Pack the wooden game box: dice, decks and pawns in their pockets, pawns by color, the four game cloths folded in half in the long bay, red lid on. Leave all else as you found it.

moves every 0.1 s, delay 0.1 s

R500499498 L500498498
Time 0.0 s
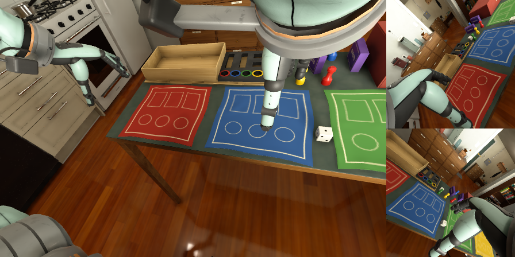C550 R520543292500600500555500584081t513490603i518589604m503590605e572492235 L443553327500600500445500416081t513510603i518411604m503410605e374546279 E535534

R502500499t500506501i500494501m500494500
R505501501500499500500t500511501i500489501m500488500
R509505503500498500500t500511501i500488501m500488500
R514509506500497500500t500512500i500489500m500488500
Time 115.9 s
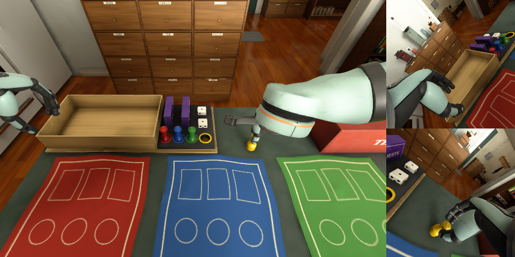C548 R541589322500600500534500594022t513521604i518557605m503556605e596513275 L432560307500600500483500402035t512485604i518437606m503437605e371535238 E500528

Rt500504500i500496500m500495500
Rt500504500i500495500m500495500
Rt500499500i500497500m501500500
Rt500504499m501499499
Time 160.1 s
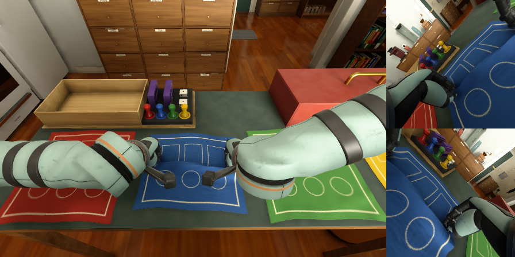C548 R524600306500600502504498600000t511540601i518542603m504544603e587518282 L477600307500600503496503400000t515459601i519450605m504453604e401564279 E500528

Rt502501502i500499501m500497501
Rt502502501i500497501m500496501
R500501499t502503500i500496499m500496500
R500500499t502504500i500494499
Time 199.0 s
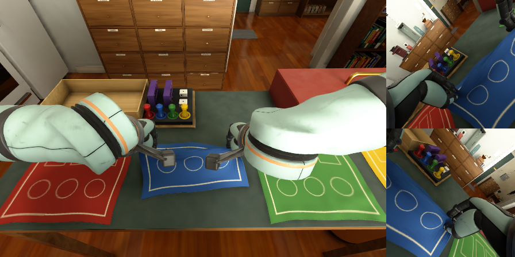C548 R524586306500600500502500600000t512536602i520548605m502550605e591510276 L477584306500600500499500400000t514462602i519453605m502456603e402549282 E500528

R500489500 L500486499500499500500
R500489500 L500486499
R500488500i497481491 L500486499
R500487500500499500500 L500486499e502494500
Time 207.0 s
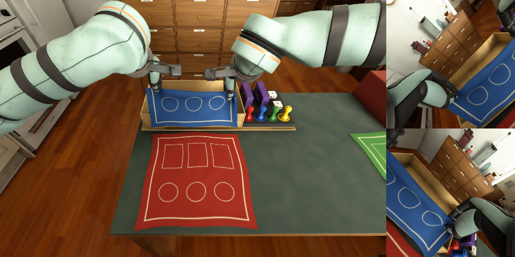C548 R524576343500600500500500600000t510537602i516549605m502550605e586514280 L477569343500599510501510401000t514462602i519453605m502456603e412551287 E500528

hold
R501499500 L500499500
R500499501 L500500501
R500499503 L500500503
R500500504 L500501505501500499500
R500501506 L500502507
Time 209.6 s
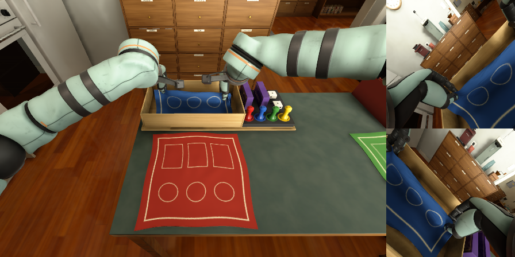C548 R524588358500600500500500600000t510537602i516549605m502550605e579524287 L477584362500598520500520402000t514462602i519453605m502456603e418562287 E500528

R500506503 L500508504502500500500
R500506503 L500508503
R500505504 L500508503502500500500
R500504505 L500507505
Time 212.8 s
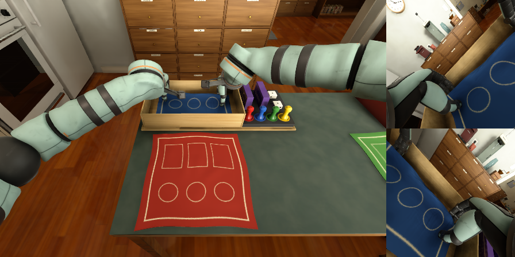C548 R524596365500600500500500600027t513519604i518559605m503559605e575531290 L477594370500597526500526403020t513477604i518445605m503444605e421567287 E500528

R499492500502500500500 L500492498
R499489500503500500500 L500489498
R500486500503500500500 L500487499
R500485501503500500500 L500485499
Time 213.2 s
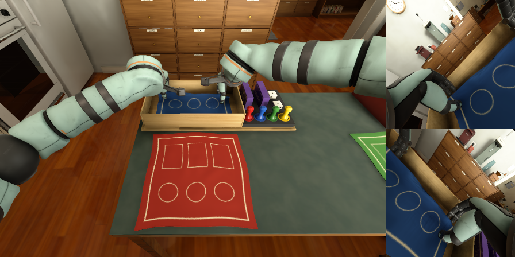C548 R524592366500600503500497600027t513519604i518559605m503559605e575530289 L477591370500597526500526403020t513477604i518445605m503444605e421566288 E500528

R500485500 L500485498499500500500
R500485500502500500500 L501485498498500500500
R500484499 L500485498497500500500
R500484499502500500500 L500485498497500500500
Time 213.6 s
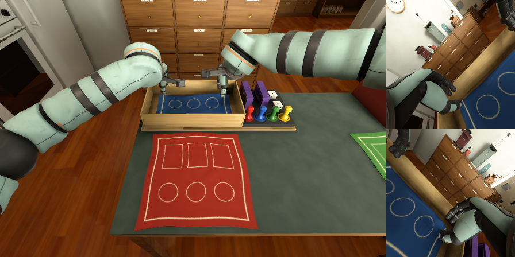C548 R524586367500600506500494600027t513519604i518559605m503559605e576527288 L478586370500597524500524403020t513477604i518445605m503444605e421563288 E500528

R500485499 L500485497497500500500
R500485499501500500500 L501485497497500500500
R500484499501500500500 L500485498496500500500
R501485499502500500500 L500486498496500500500
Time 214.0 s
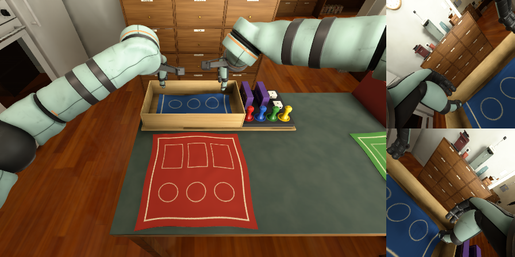C548 R523580367500600508500492600027t513519604i518559605m503559605e576524287 L478580369500598519500519402020t513477604i518445605m503444605e423560289 E500528

R501486499 L500487498
R500488499501500500500 L500488498498500500500
R499491499 L499490498498500500500
R500494498 L500494498
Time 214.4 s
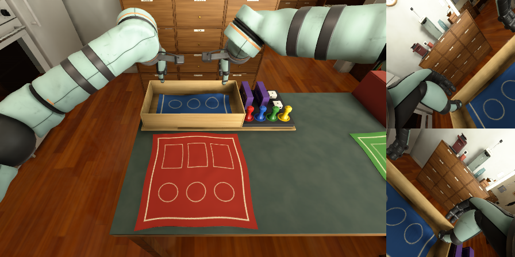C548 R524575367500600510500490600027t513519604i518559605m503559605e576521286 L478575369500599515500515401020t513477604i518445605m503444605e424556290 E500528

R500496498 L500497499
hold
hold
R500500498501500500500t500502500i500497500m500498500
R501501498t500507500i500491500m500492500
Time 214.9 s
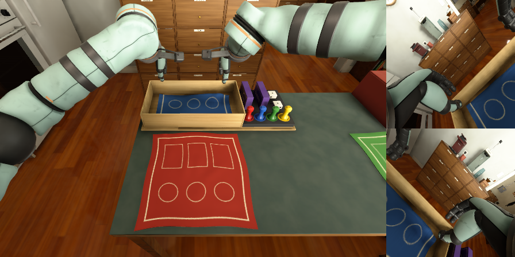C548 R524574367500600510500490600027t513519604i518559605m503559605e576521286 L478574369500599514500514401020t513477604i518445605m503444605e425555290 E500528

R502504498501500500500t500511500i500495500m500489500
R503506497502500500500i500494500m500495500
R504508496502500500500t500503500i500496500m500496500
R504509496502500499500t500499500i500498500m500499500
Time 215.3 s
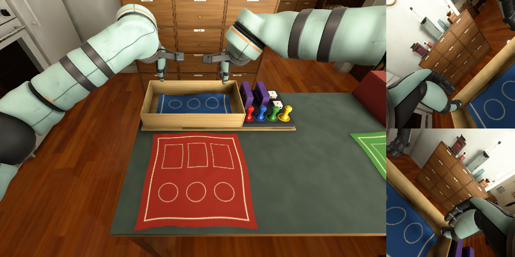C548 R524576367500599512500488599010t513528604i518552606m503550605e578521286 L478574369500599514500514401020t513477604i518445605m503444605e425555290 E500528

R504509497503500499500t500506498i499494498m500496499
R503509496503500500500t500501500i500499500m500499500
R503510496503500500500t500504499i500496499m500499499
R504510496502500500500t501510496i500492497m500497498
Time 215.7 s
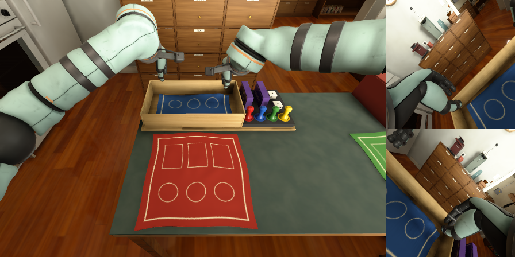C548 R526581366501599516500484599003t513532603i517547605m503548605e580523286 L478575369500599514500514401020t513477604i518445605m503444605e425555290 E500528

R504509496502500500500t500499500i500499500m500500501
R504509497503500500500t500504499i500497499m500498500
R503510497503500500500t500497502i500502501m500501501
R503510496503500500500t500497502i500504501m500501500
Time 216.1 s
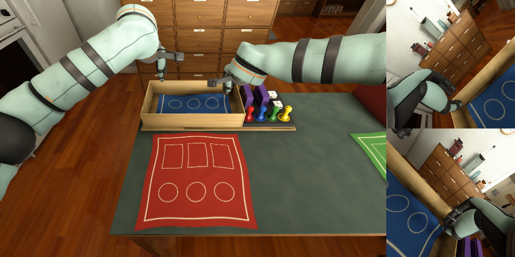C548 R527586365501598519500481598000t513534603i518544604m503547605e582525286 L478574369500599514500514401020t513477604i518445605m503444605e425555290 E500528

R502510496503500500500
R501510497503500500500
R500510497504500500500t500499500
R500510497504500500500
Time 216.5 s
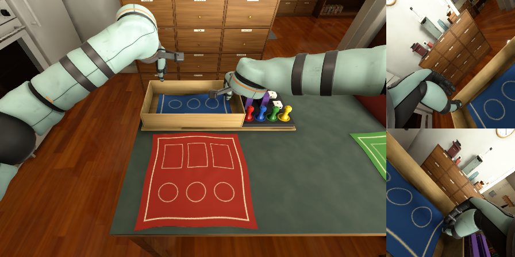C548 R528591364500597524500476597004t513531605i518548605m503548605e583528286 L478574369500599514500514401020t513477604i518445605m503444605e425555290 E500528

R500509499504500500500
R499509501503500500500
R500506505
R500502508
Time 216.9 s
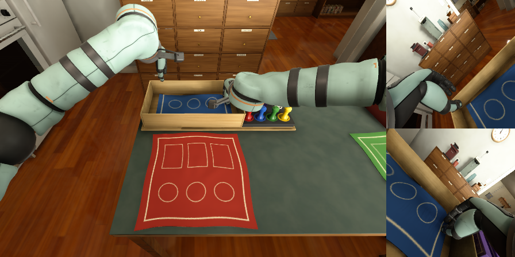C548 R528596364501596529500471596005t513530604i518548605m503548605e583531287 L478574369500599514500514401020t513477604i518445605m503444605e425555291 E500528

R500499510
R500499511
R500496509
R500492506499500500500
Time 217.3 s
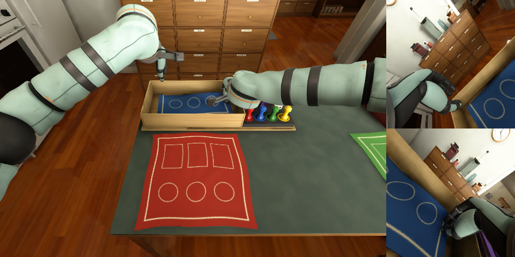C548 R528597369501596529500471596005t513531604i518548605m503548605e581533288 L478574369500599514500514401020t513477604i518445605m503444605e425556291 E500528

R500489502
R500487499499500500500
R500486498498500500500
R499485499498500500500
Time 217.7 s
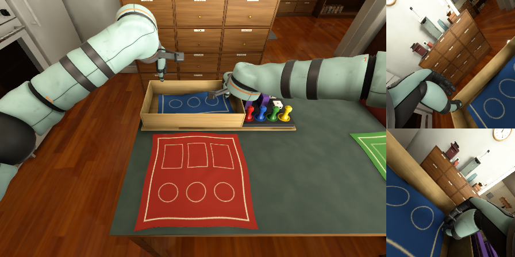C548 R528593371501596528499472596005t513531604i518548605m503548605e581531288 L478574369500599514500514401020t513477604i518445605m503444605e425555290 E500528

R499486499498500500500
R500487498498500500500
R500486498498500500500
R500487498498500500500
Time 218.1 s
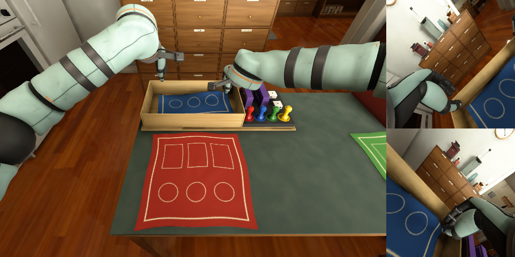C548 R528588371500597524500476597005t513531604i518548605m503548605e580528287 L478575369500599514500514401020t513477604i518445605m503444605e425555290 E500528

R499488499
R499489499499500500500
R500492499
R500495499499500500500
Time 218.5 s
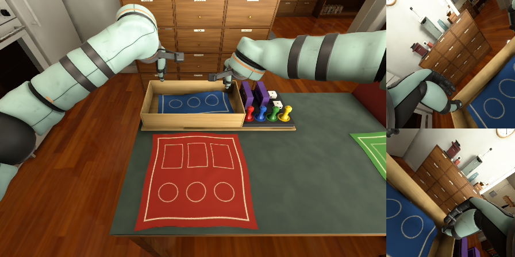C548 R528583371500598522499478598005t513531604i518548605m503548605e580526287 L478574369500599514500514401020t513477604i518445605m503444605e425555290 E500528

R500496498
hold
hold
R500499499
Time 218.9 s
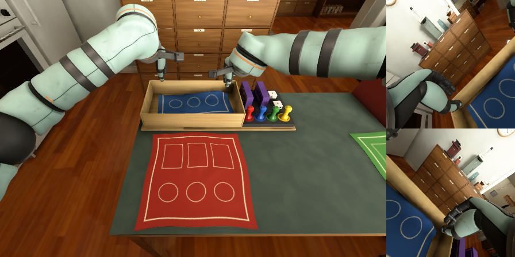C548 R528582370500598521499479598005t513531604i518548605m503548605e580525287 L478574369500599514500514401020t513477604i518445605m503444605e425555290 E500528

R500498499t500496500i500503500m500504500 Lt500503500i500497500m500497500
R500496497t500491500i500509500m500509500 L500498496t500509500i500491500m500492500
R499492495499500500500t500486500i500514500m500514500 L500497491t500514500i500486500m500486500
R499486492498500500500t500483500i500517500m500517500 L500497485499500500500t500515500i500486500m500486500
R499482488498500500500t500483500i500517500m500517500 L500497480t500510500
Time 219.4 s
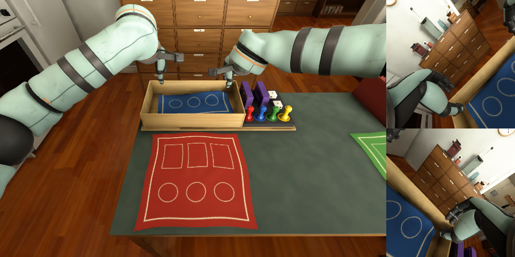C548 R527580369500598520500480598026t513521604i518559605m503559605e580524286 L477574367500599514500514401040t513487605i518434605m503434606e423556290 E500528

R499485480497500500500t500488500 L501498475499500500500i500495500
R499489474497500500500m500506500 L501498472498500500500
R500494471497501500500 L501499471
R500497470497501500500 L501499471498500500500
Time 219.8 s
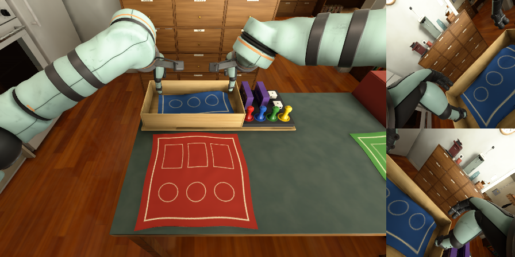C548 R527575361500599517500483599053t512507604i518573605m503573605e583519283 L478574356500599513500513401054t513494605i518427605m503428605e419557289 E500528

R500498470497500500500e507491493 L502499471497500500500
R500499470497500500500e506491493 L501499471
R500499469497500500500 L501499470498500500500
R500500469497500500500 L501500471497500500500
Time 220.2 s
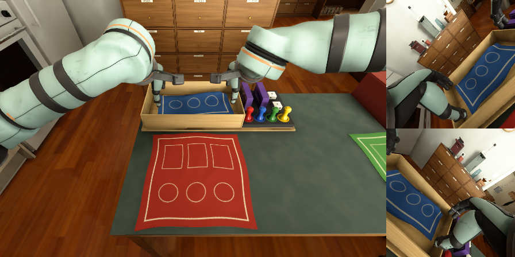C548 R527575348500599513500487599054t513506604i518573605m503573605e587514280 L478575344500599510500510401054t513494605i518427605m503427605e414557287 E500528

R500499470497500500500 L502498472
R500499470497500500500 L501499471498500500500
R500498470497500500500 L501499470497501500500
R500499470497500500500 L501500471
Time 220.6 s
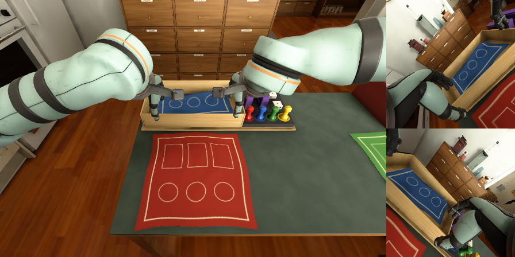C548 R527575335500600509500491600054t513506604i518573605m503573605e591511276 L479575331501600508500508400054t513494605i518427605m503427605e410555285 E500528

R500501470497500500500 L502502472498500500500
R500503471497500500500 L501504472498500501500
R500505471 L501506472498500501500
R500508472498500500500 L500508473498500500500
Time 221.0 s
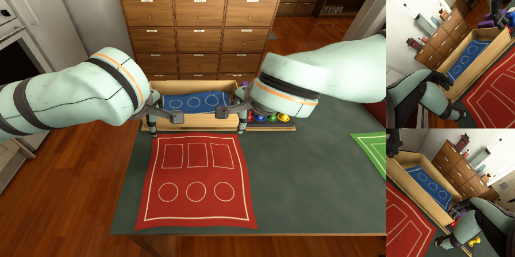C548 R527577322500600506500494600054t513506604i518573605m503573605e594509273 L479577319500600505500505400054t513494605i518427605m503427605e407551284 E500528

R500510473498500500500 L500509474498500500500
R500512474498500500500 L500511475498500500500
R500515475497500500500 L500514477498500500500
R499518478 L501517479498500500500
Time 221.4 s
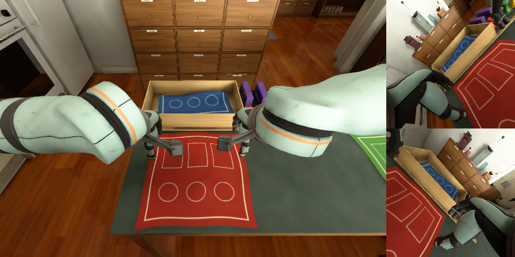C548 R527582310500600503500497600054t513506604i518573605m503573605e595509272 L479582309500600503500503400054t513494605i518427605m503427605e405550284 E500528

R500522484 L501521485
R500525490 L500524491e500523498
R500524495 L500523496
R500521498 L500520498
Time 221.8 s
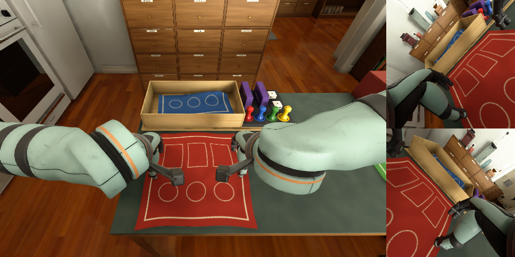C548 R527593305500600502500498600054t513506604i518573605m503573605e594513276 L480592303500600502500502400054t513494605i518427605m503427605e405555283 E500528

R500515499 L500514499
R500508499 L500507499
R500502499 L500502499
hold
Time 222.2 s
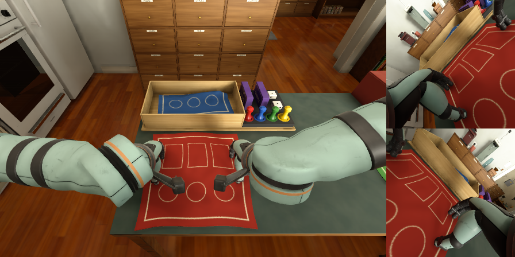C548 R527599304500600502500498600054t513506604i518573605m503573605e592517279 L480598303500600502500502400054t513494605i518427605m503427605e405561282 E500528

hold
hold
R500500499i500499500m500499500 L501500499i500501500
R500502499 L501503499
L500505499
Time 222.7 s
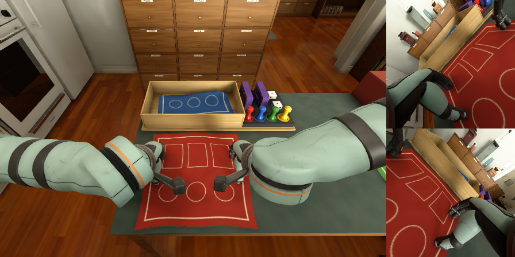C548 R527599304500600501500499600054t513506604i518573605m503573605e592518279 L480599303500600502500502400054t512494605i518427605m503427605e405562282 E500528

L500504498
R500500499t500501500 L500504498t500499500
hold
R500501500 L500503499
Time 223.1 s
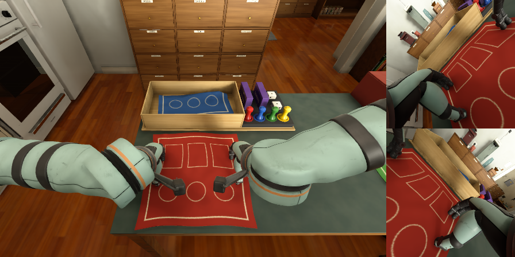C548 R527600305500600502500498600053t512506604i518572605m503572605e592518280 L480600304500600501500501400054t512494604i518428605m503427605e405563282 E500528

hold
L500502499m501501500
hold
Lt501500500m501502500
L500503499500500500500
Rt501505500i500498500m500499500 L500502499t500496500i500502500m500501500
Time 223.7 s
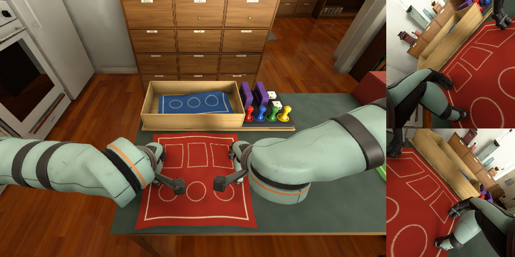C548 R527600305500600501500499600054t512506604i518572605m503572605e592518280 L480600304500600501500501400054t513494604i518428605m504427605e405563282 E500528

Rt501512500i500493500m500496500 Lt501488500i500507500m500504500
Rt501520498i500488499m500494499 Lt501481498i500512499m500506499
Rt501521498i500489499m500493500 Lt501479498i500511499m500507500
Rt502524496i499488498m500492499 Lt502473495i500513498m500510499
Rt500494501i500506501m500502501 L500503501t501480497i500507499
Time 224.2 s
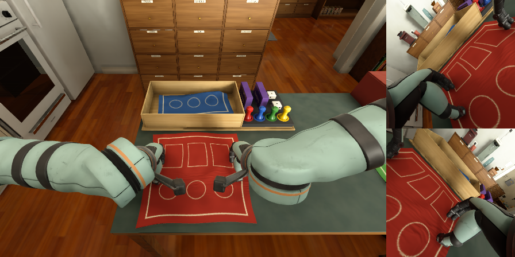C548 R527600305500600501500499600035t513516604i518562605m503567604e592519281 L480600304500600501500501400040t513488604i518438605m504432604e405563283 E500528

R500499500500500500500t500486501 L500499500500500500500t501489499m500506500
R500499499t499482501m500505501 Lt500497500i500503500m500507500
Rt499483501i500506500m500504501 Lt500498500i500503500m500507500
Rt500486500i500506500 Lt500497500i500504500m500506500
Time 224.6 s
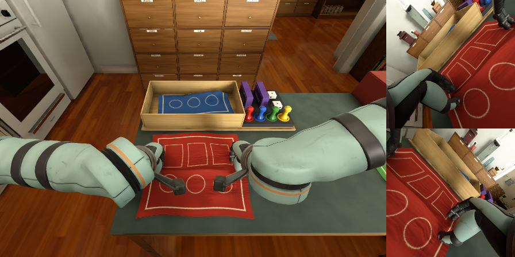C548 R527600305500600501500499600038t513515604i518565605m503567605e592518280 L480600303500600501500501400016t514470602i518446604m504438604e405562282 E500528

Ri500504500 Lt500496500i500504500m500505500
Ri500501500
Ri500499500 Lt499500500i500501500m500503500
Rt500502500i500498500m501502500
